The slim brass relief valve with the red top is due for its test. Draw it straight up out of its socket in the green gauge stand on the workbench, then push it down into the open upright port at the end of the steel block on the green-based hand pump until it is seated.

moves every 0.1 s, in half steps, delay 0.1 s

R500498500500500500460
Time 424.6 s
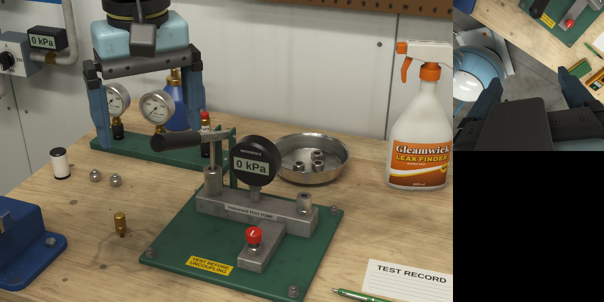C530 R476585404500600500593500536094e380511351

R502496512500504500460
R504494528500508500460
R505494554500512500460
R508494579500516500465
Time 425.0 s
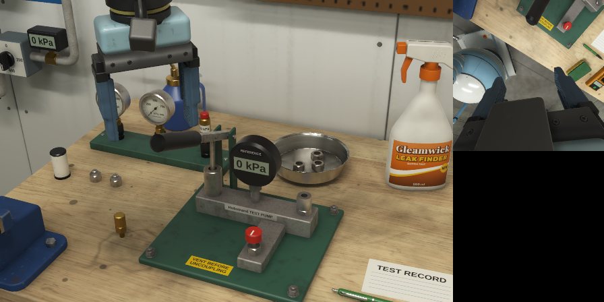C530 R476584410500600500595500531073e382512353

R509496597500518500500
R508498603500518500500
R510500604500520500500
R510504604500520500500
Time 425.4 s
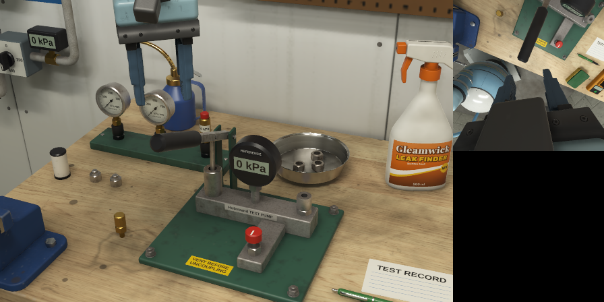C530 R479584435500600499599500515047e391517364

R510508604502518501500
R510512604502518501500
R511516602501520498500
R509518602501520498500
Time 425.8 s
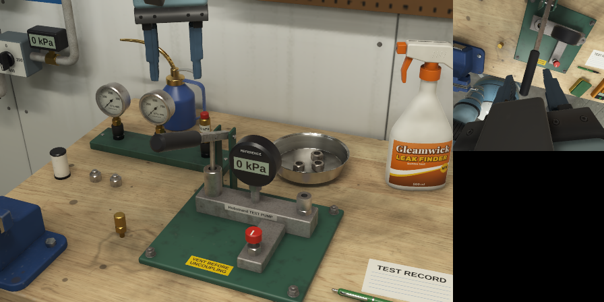C530 R480587454500600500600500503047e399525379

R509522602500518500500
R510526600502518501500
R510530600502518501500
R510534595501520498500
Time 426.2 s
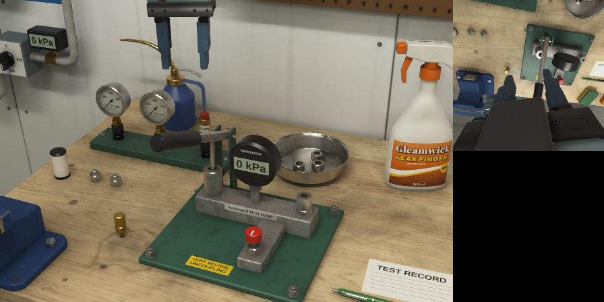C530 R482593476500600500599500489047e407537395

R510544595500520500500
R509546591500518500500
R510556585500518500500
R507562577501520498500
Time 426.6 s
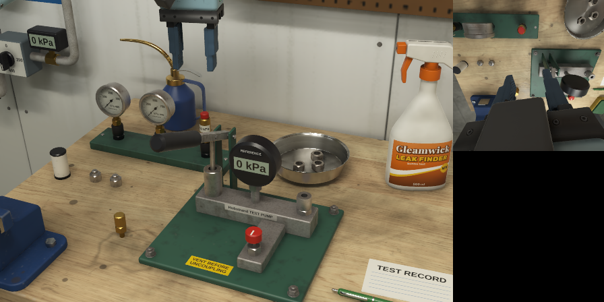C530 R484603496500600499597500475047e413554411

R507564561503520499500
R504558543502518501500
R503544523500516500500
R502530512500512500500
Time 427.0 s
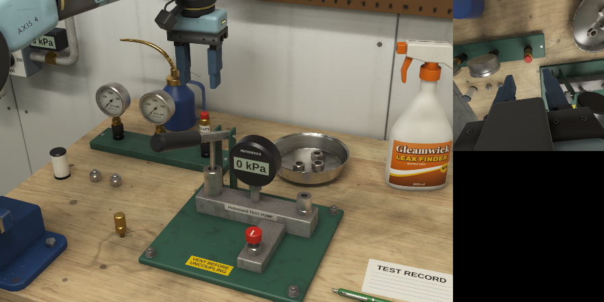C530 R485616506500600499593500462047e416566420

R500514504
hold
hold
hold
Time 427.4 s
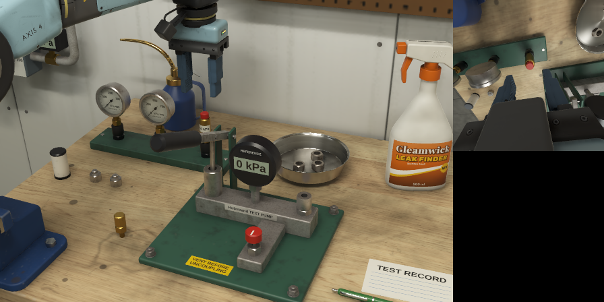C530 R485618506500600500592500460047e416567420

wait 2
R501496498
R501494498
hold
R501496498
hold
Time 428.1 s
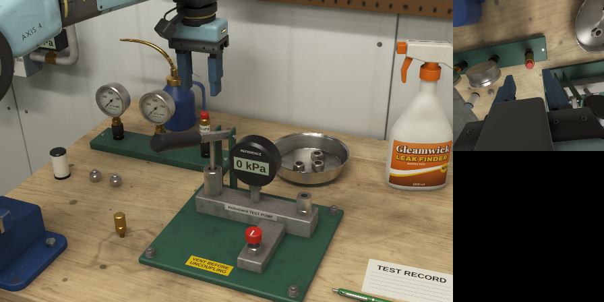C530 R485618506500600500592500460047e416567420

hold
R503506499
R503520499
R504538500
R503550499
R503558499
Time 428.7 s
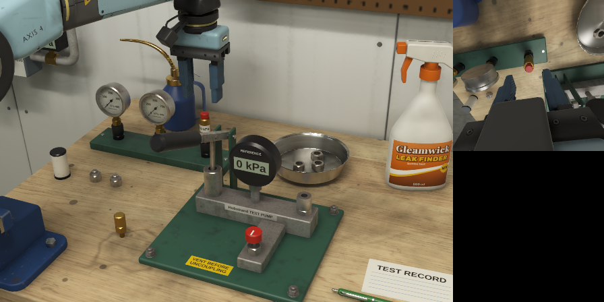C530 R486624506500600500592500460047e416567420

R502560501
R502554501
R500544500
R499530497
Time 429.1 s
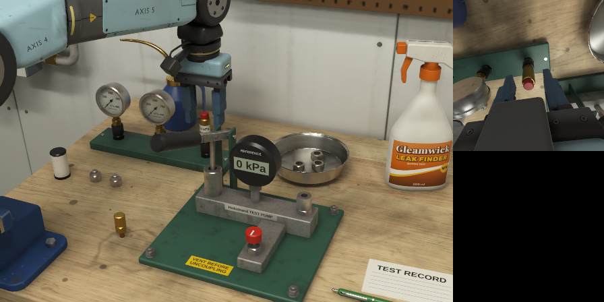C530 R486636507500600500592500460047e416568421

R501522498
R501508498
R500502500
R500498500500500500460
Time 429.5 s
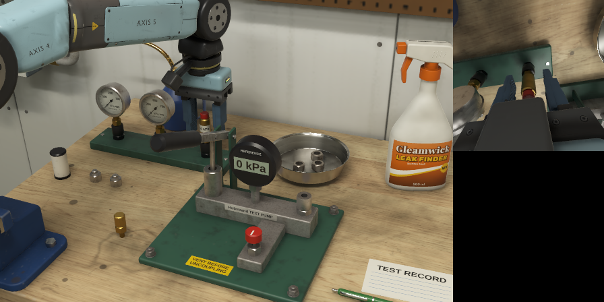C530 R486641506500600500592500460047e417569421

R501498498500500500460
R501496498500500500460
R501496498500500500460
R500498500500500500467
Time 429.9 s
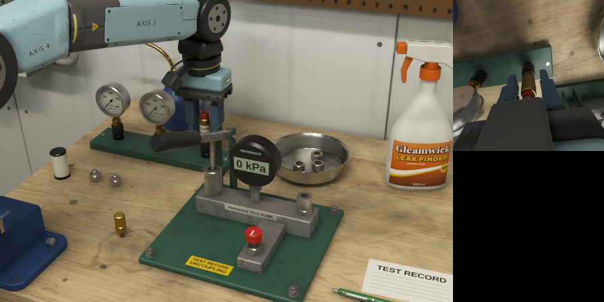C530 R486641506500600500592500460024e417569421

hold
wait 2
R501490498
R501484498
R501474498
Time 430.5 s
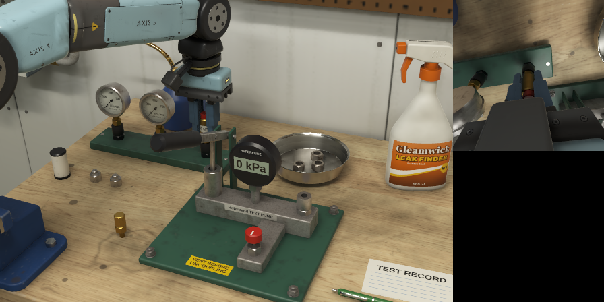C530 R486641506500600500592500460020e417569421

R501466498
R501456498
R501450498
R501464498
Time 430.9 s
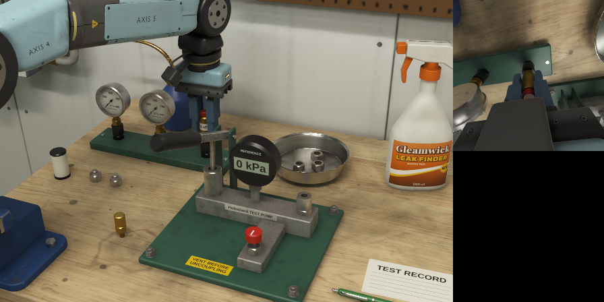C530 R486634506500600500592500460021e416568420

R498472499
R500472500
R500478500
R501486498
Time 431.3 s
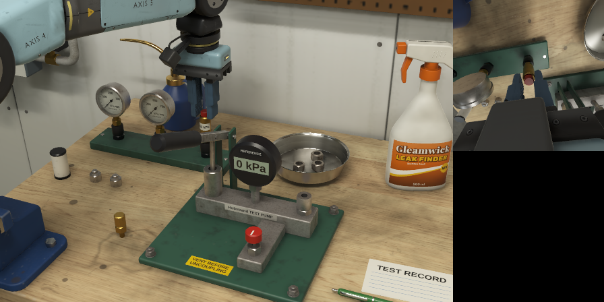C530 R486629507500600500592500460021e416568420

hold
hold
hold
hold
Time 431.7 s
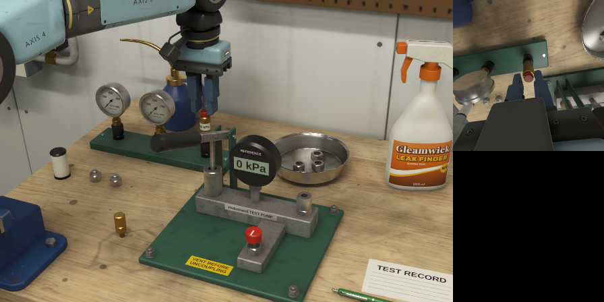C530 R486628506500600500592500460015e416567420

R500498500500500500522
hold
hold
hold
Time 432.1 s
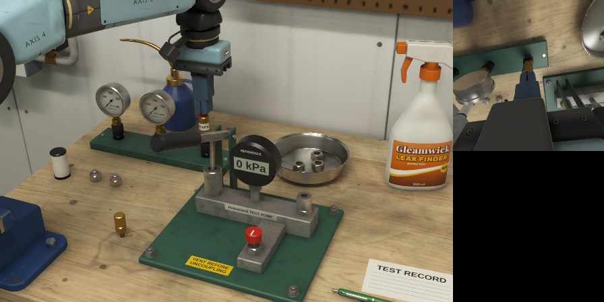C530 R486628507500600500592500460010e416568420

hold
hold
hold
hold
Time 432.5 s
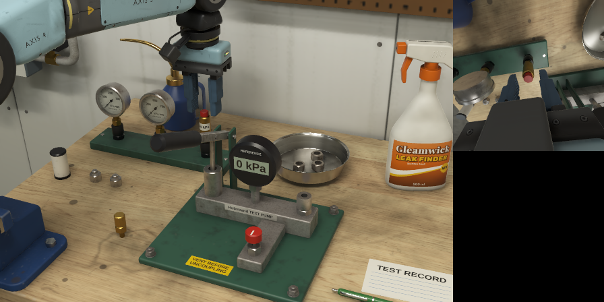C530 R486628507500600500592500460037e416568420

R501506498
R501524498
R500540500
R498544499
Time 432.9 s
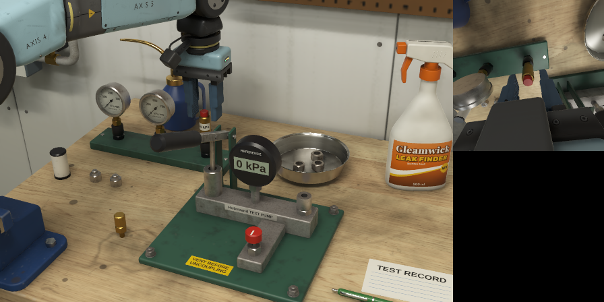C530 R486633506500600500592500460037e416568421

R498538499
R501526498
R503514499
R501504498
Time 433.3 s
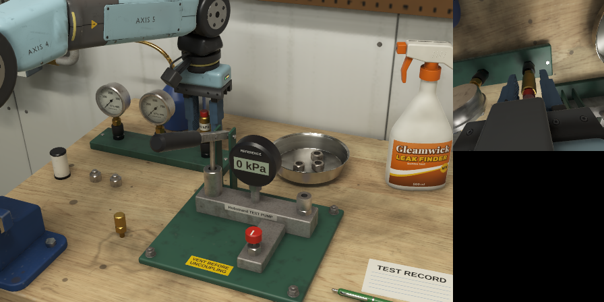C530 R486640506500600500592500460037e416569421

hold
hold
R500498500500500500463
hold
hold
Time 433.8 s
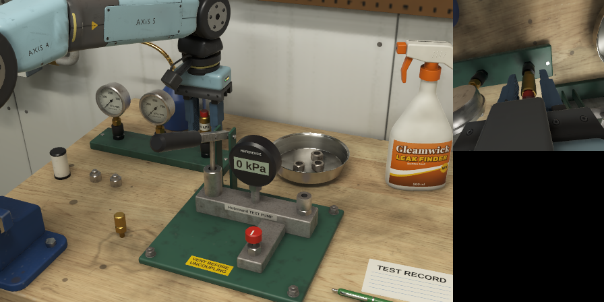C530 R486640507500600500592500460025e416569421

R501496498
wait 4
R501490498
R501482498
R501474498
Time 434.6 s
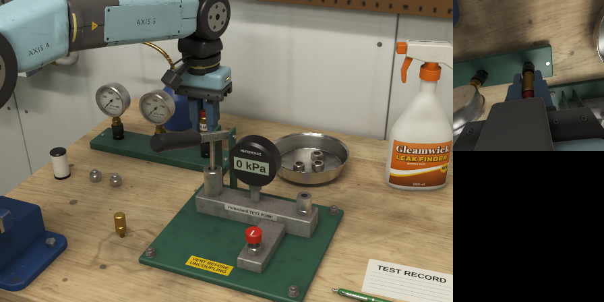C530 R486640507500600499592500460020e416569421

R501466498
R501464498
R500472500
R498468499
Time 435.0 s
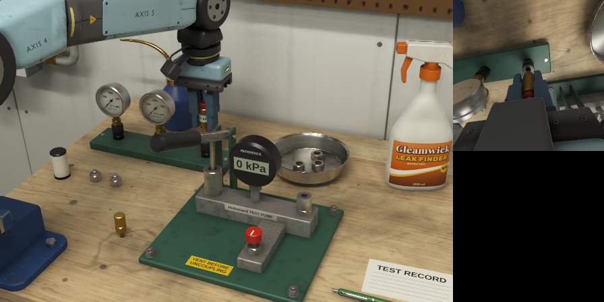C530 R486634507500600500592500460020e416568421

R500466500
R501470498
R501476498
hold
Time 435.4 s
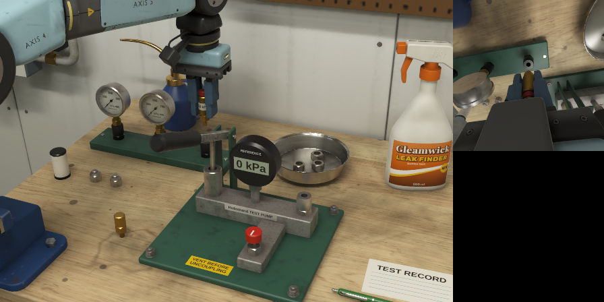C530 R486628506500600500592500460020e416568420

hold
hold
hold
R502476496
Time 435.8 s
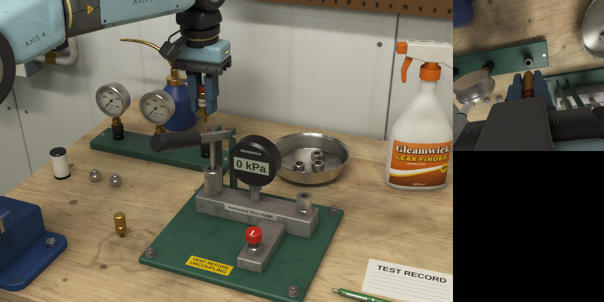C530 R486628507500600500592500460020e416568420

R507456490
R520436469
R534428449
R549430430
